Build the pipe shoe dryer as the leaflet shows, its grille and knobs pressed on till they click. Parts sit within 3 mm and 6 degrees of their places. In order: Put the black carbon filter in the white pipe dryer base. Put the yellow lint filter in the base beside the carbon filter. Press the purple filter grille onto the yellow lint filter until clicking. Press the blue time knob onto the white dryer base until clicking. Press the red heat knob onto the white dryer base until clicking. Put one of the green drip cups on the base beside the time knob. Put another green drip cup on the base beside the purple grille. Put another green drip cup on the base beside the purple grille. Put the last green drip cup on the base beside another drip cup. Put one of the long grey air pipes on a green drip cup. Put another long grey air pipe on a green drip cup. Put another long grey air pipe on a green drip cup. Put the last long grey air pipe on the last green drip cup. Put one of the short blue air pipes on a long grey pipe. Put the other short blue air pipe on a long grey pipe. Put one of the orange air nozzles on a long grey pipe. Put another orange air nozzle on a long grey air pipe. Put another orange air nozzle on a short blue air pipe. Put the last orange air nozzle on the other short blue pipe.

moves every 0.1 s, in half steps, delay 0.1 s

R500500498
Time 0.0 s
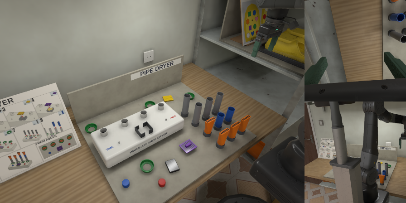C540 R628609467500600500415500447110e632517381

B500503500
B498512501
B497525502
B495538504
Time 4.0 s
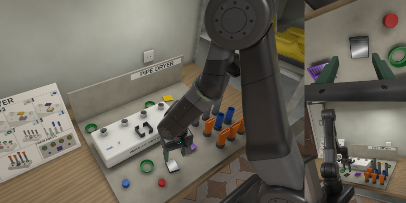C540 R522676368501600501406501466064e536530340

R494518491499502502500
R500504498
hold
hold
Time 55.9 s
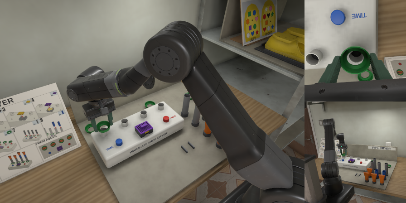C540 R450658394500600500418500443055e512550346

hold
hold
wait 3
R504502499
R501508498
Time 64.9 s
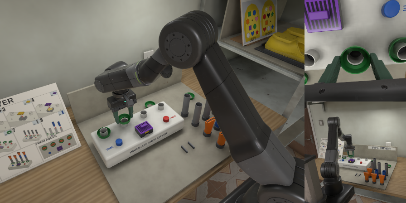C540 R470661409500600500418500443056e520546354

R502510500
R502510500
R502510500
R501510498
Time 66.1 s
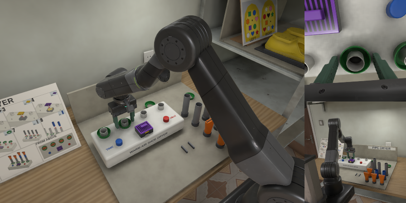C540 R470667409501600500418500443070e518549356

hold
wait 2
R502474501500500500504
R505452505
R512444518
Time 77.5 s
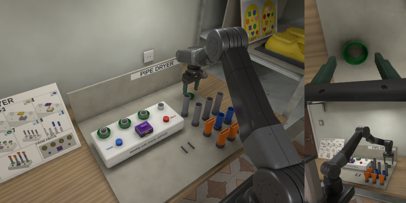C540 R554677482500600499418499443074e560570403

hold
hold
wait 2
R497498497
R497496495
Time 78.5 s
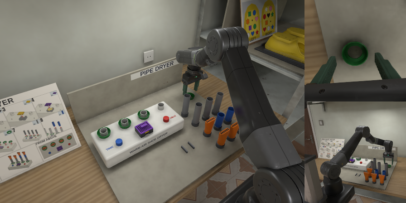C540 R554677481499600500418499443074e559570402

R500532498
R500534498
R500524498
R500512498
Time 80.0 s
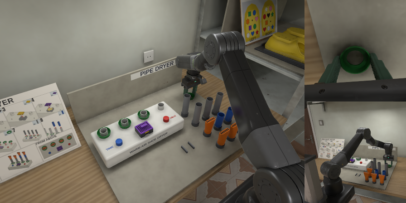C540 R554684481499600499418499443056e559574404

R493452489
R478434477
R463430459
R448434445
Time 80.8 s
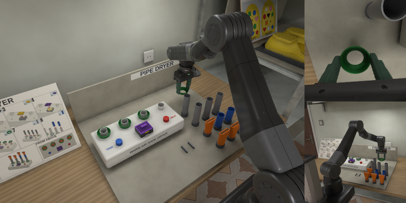C540 R537663464499600500418499443056e551552386

R428466425
R428468425
R430472424
R436484431
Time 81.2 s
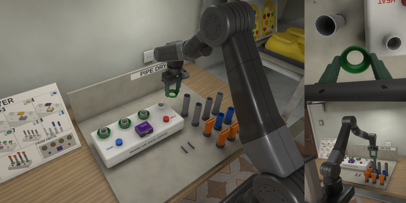C540 R522656448500600500418500443056e545543374

R447500441
R464518461
R481526480
R494518491
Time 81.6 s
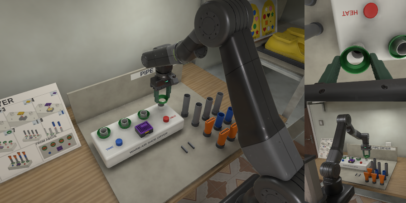C540 R511657437500600500418499443056e541543370

hold
hold
hold
R502500500
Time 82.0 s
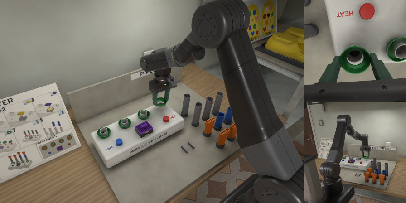C540 R511659437499600499418499443056e541543370

hold
R502500500
R504500499
hold
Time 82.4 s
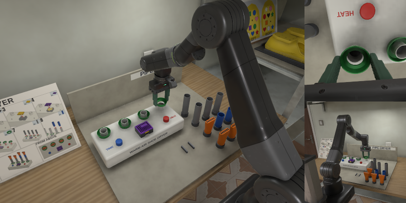C540 R511659437499600499418499443056e541543370

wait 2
R500500500
R500506500
R501510498
R501510498
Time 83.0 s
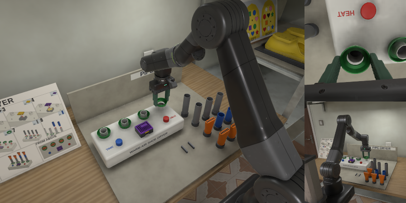C540 R511660437499600499418499443056e540544371

R501508498
R500510500
R500510500
R501510498
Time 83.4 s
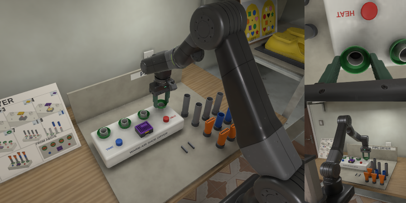C540 R511663437499600499418499443056e539545372

R501510498
R501510498
R502510500
R502510500
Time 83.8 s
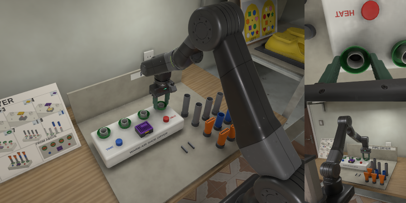C540 R511665437499600499418499443056e539546373

R501508498500502500514
R501504498
R500502498500500500500
hold
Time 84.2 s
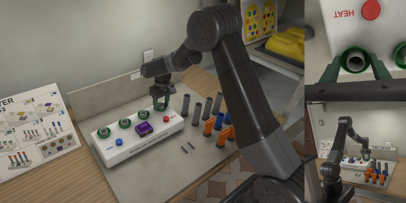C540 R511667437499600499417499444069e538547373

hold
R502498500
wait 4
R501498498
R501496498
hold
R500498498
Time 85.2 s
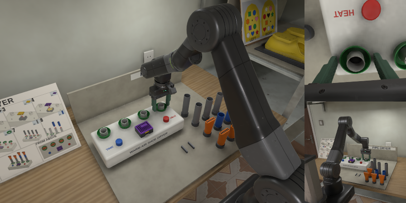C540 R511667437499600499417499444070e538546373

hold
hold
R501478498500500500480
R506456499
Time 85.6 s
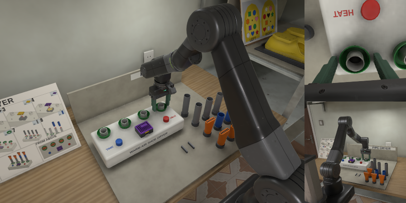C540 R511667437499600499417499444070e538546373

R521438503
R541434507
R562436512
R577444514
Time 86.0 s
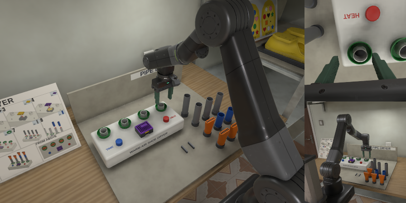C540 R517653438499600499417499444050e546539369

R586452516
R588462516
R577480514
R562498512501500498500
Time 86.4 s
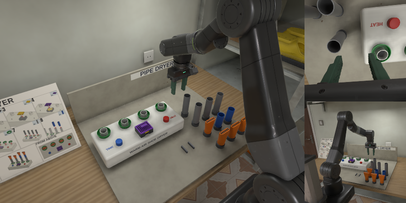C540 R535644442499600499417499444050e557534368

R541516507
R521526501
R506518499
R502504500
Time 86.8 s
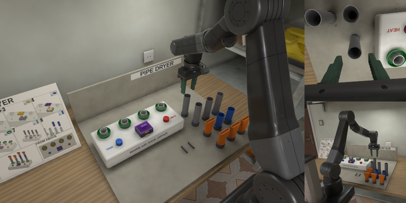C540 R543648443500600499417500444050e558535370

hold
hold
R500516498
R500534498
R500544498
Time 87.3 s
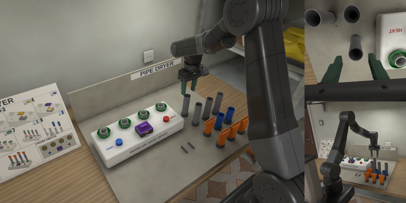C540 R543651444500600500417500444050e557537372

R500544498
R501536498
R501526498
R501512498
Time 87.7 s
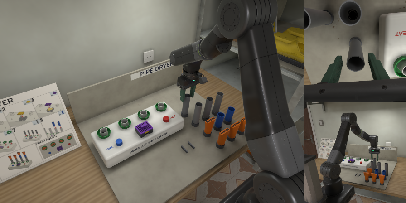C540 R543659444500600499417500444050e556540375

hold
hold
R500498498500500502476
hold
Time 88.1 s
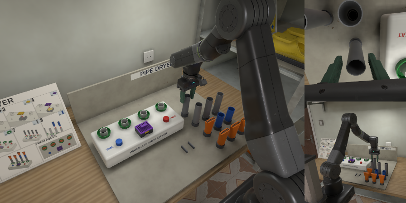C540 R543660444500600500417500444050e556540376

hold
hold
hold
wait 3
R500478498
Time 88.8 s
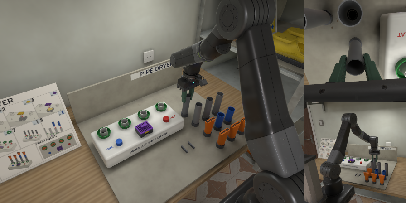C540 R543660444499600500417499444031e556540376

R500454498
R497430495500498500500
R490418492500496498500
R476418485500494500500
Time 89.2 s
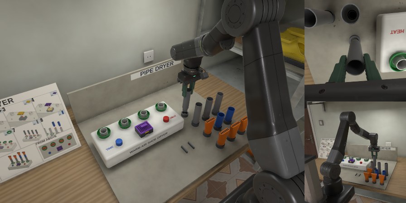C540 R542649443499600500418499443031e557536371

R459428477500494500500
R438442465500494500500
R424458459500494500500
R415474453500494500500
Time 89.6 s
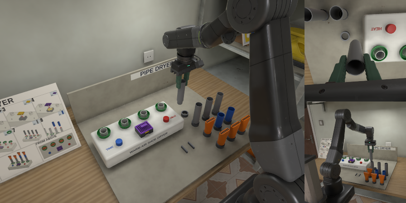C540 R529634437500600500421500439031e556530360

R412484451500494500500
R410488450500494502500
R410488450500494502500
R410490450500494500500
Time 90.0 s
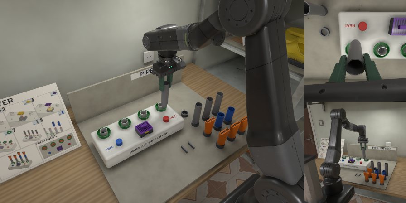C540 R510632426500600500424500435031e549529354

R410490452498494500500
R410492452499492502500
R410490452500492502500
R410490450500494500500
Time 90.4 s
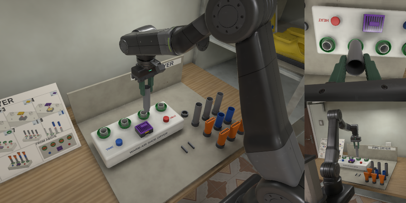C540 R489630416500600500427500431031e541531349

R410490450500494500500
R410492452500494502500
R412492451499494502500
R412494451499494502500
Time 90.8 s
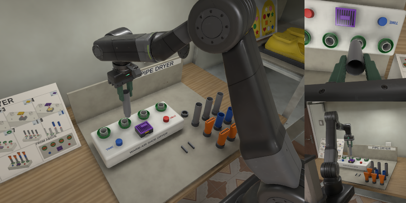C540 R469628405500600500431500428031e531534345

R414500451500494500500
R422510457500494500500
R438522465500494502500
R462528478500496502500
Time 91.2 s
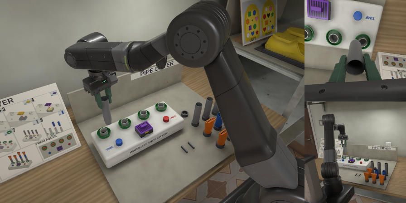C540 R452631396500600500434500425031e521540343

R483528488
R495518497498498500500
hold
hold
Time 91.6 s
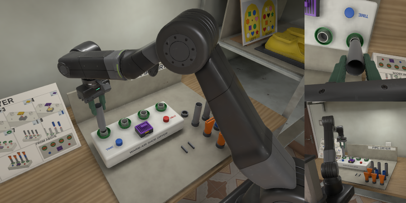C540 R449635394500600499435499424031e519542343

hold
R504498499
hold
R506498501
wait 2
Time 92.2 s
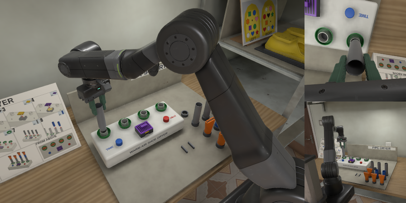C540 R450635395500600499435499424031e519542343

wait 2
R502502500502500500500
R501508498
R501510498
R504508499
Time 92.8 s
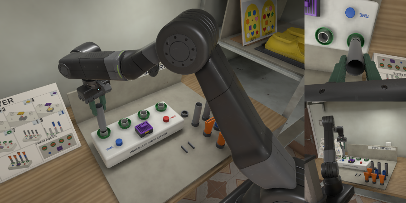C540 R449636394500600500435500424031e518542343

R504508499
R504510499
R504510499
R504510499
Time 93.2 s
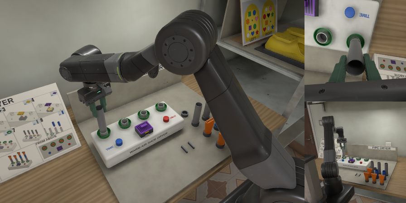C540 R449639394500600500435500424031e518543343

R504510499
R504510499
R504508499500500500514
hold
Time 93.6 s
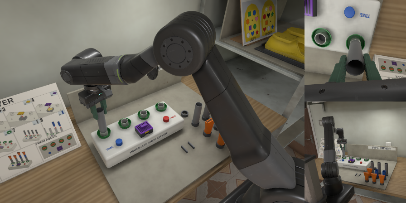C540 R449641394500600500435500424031e517544344

hold
R502498500
hold
hold
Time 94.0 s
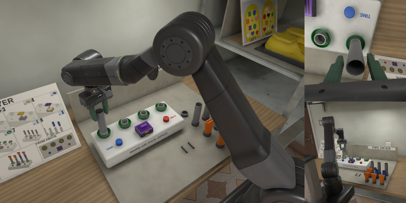C540 R449642394500600500435500424045e517544344

hold
hold
R504476499
R504454499500500500505
R508440500
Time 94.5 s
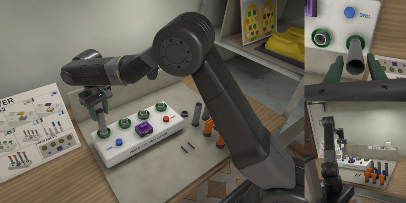C540 R449639394500600500435500424045e518542343

R517442504500498500500
R542454512500496500500
R571470520500496500500
R589488528500494500500
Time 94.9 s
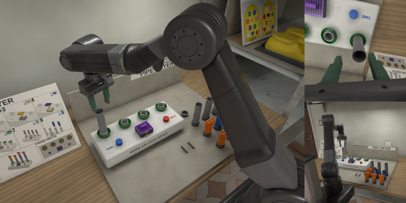C540 R456628396500600500437500423050e526536342

R598502530500494500500
R600510529500494500500
R599514528500492500500
R600516529500492498500
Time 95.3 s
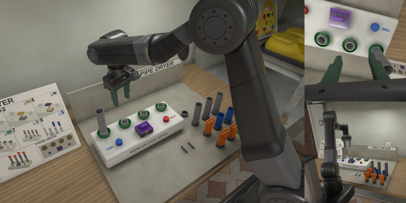C540 R476629403499600500440500420050e537530343

R598516530500494498500
R598516530500494500500
R599516528502494500500
R599514528502494500500
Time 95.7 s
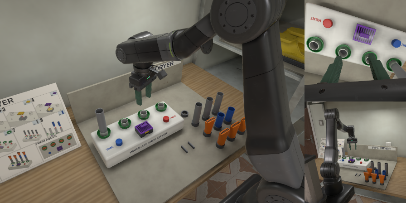C540 R498633409499600500445500417050e547527346

R598516530500494500500
R598516530500494500500
R598516530500492498500
R599514528500492498500
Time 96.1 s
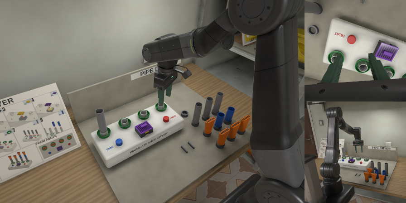C540 R519637416499600500449500414050e555525349

R597516528502494500500
R597518528502494500500
R595520527500494498500
R586522525500494498500
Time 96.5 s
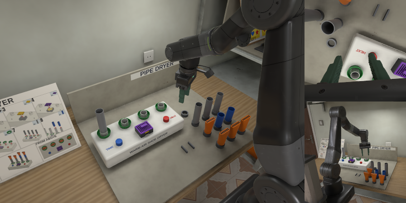C540 R540641423499600500453500412050e562525353

R573526522
R550528513502496500500
R528526506
R511514502
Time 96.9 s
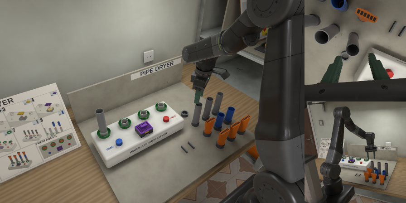C540 R554647427500600500457500410050e565527359

R504504499
R501498498500500500500
hold
R500500498
R500516498
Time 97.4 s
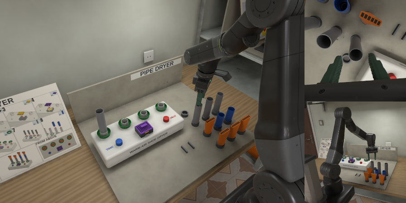C540 R555648427500600500457500410050e565527359

R500532498
R500542498
R500544498
R499536496
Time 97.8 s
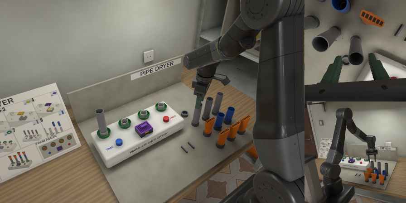C540 R554655427500600500457500410050e563530364

R500526498
R501512498
hold
hold
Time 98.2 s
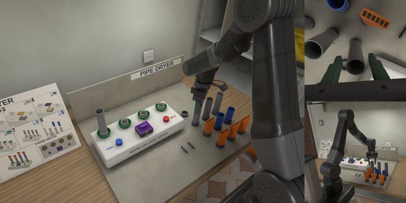C540 R554660427500600500457500410050e562532366

R500498498500500500475
R500500498
hold
hold
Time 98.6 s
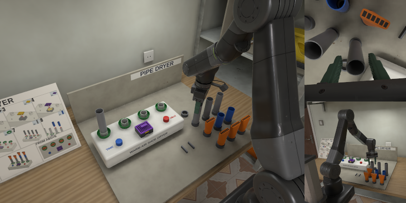C540 R554660427500600500457500410050e562532366

hold
hold
hold
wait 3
R497498497
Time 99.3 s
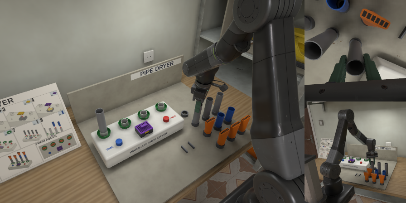C540 R554660427500600500457500410031e562532366

hold
hold
hold
R500476498
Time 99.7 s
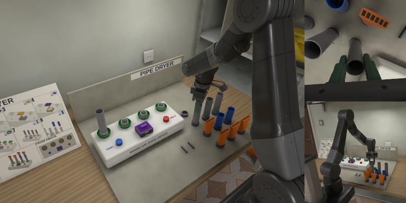C540 R554660427500600500457500410031e561532366

R500450498
R495428495
R488416495
R469416491
